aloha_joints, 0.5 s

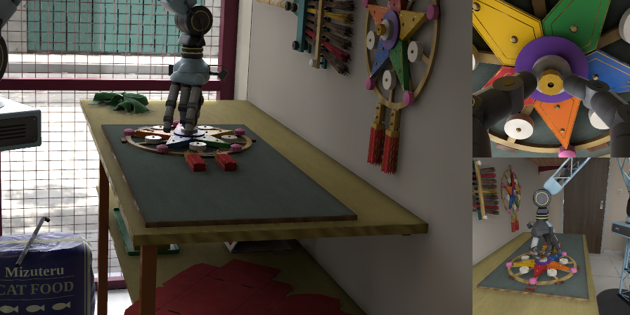R joints -22 39 -25 102 22 44 136, 729 46 71, 0 0 -100, -86 -51 0, 26, tips 0 -27 175, 30 95 177, 0 22 177, -30 95 176. Torso joints 467. Base. Camera -670 -1577 517, 68 69 -25, 72 -69 5
[-0.391, 0.679, -0.434, 1.777, 0.386, 0.768, 2.370, 0.17, 0.000, -0.027, 0.175, 0.030, 0.095, 0.177, 0.000, 0.022, 0.177, -0.030, 0.095, 0.176, 0.467, 0.000, 0.000, 0.000]

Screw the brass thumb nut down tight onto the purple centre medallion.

[-0.309, 0.656, -0.321, 1.778, 0.280, 0.750, 1.980, 0.18, 0.000, -0.026, 0.175, 0.030, 0.099, 0.175, 0.000, 0.025, 0.177, -0.030, 0.099, 0.174, 0.467, 0.000, 0.000, 0.000]
